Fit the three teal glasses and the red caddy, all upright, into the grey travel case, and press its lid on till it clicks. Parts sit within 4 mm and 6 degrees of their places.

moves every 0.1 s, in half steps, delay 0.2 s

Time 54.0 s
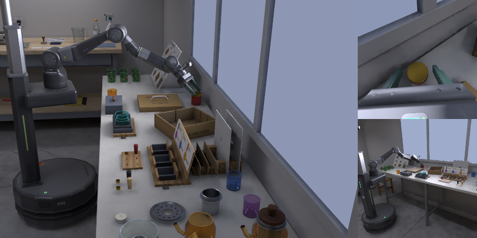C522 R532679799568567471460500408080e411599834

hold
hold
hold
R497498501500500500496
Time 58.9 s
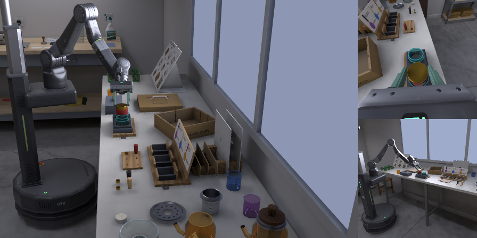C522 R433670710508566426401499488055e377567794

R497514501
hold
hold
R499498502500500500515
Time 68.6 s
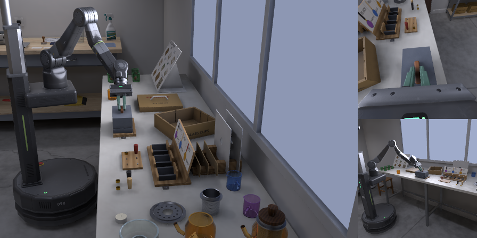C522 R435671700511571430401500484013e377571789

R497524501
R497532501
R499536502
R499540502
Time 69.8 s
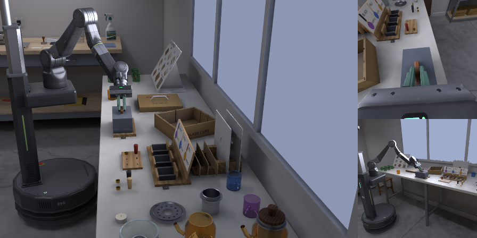C522 R435672700512568428401500484013e377572788

R499488502
R498488504
hold
hold
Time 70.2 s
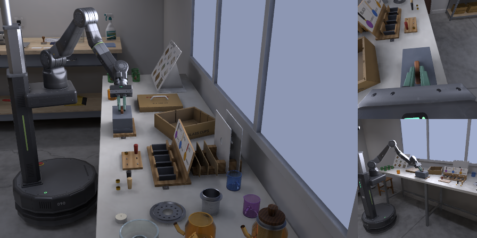C522 R435671700511571430401500484013e377571788

hold
R497500503
R497504503
R497506501
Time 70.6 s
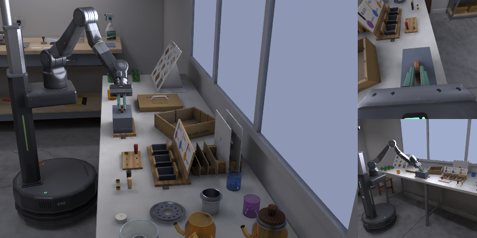C522 R435671700511571430401500484013e377570789

R497502501500500500522
hold
hold
hold
hold
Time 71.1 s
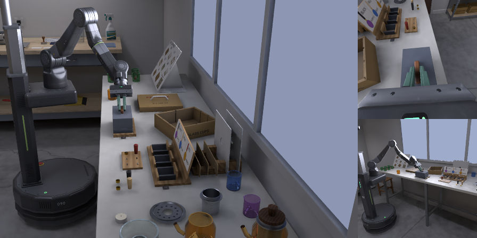C522 R435671700512570430401500484013e377571788

hold
R498496504
R497478507
R496456514
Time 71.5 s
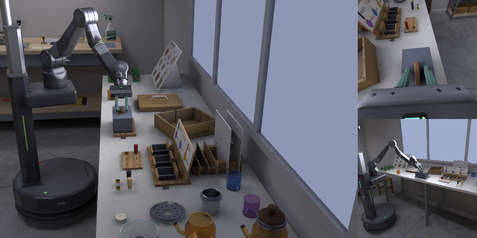C522 R435672700511571430401500484035e377571788

R495432528
R490416544
R488414554
R489424556
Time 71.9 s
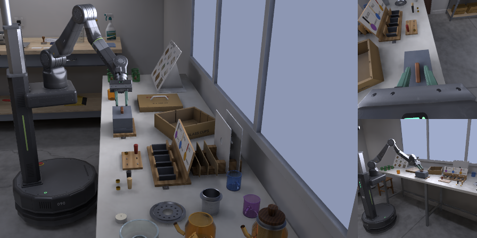C522 R434663703512571430401500484035e374566792

R491442546
R493460532
R496480516
hold
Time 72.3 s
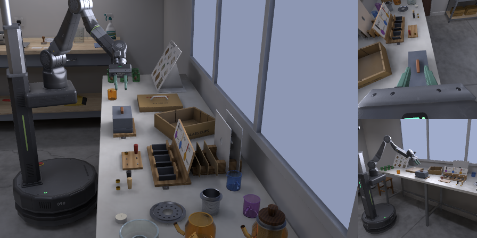C522 R432647714512571430401500483035e367555803

hold
R499498502
hold
hold
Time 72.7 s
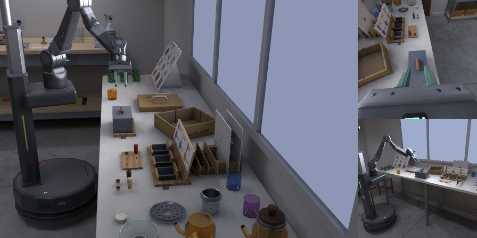C522 R432645716511571430401500484035e366553805

hold
hold
hold
hold
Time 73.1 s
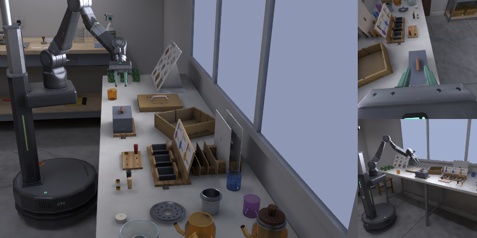C522 R432645716511571430401500484035e366553805

hold
hold
hold
hold
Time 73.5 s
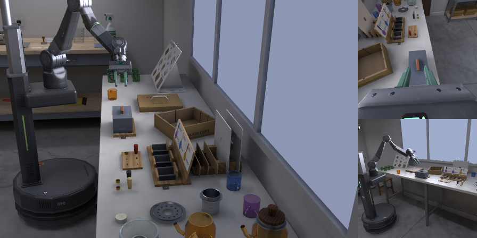C522 R432645716511571430401500484035e366553805

done
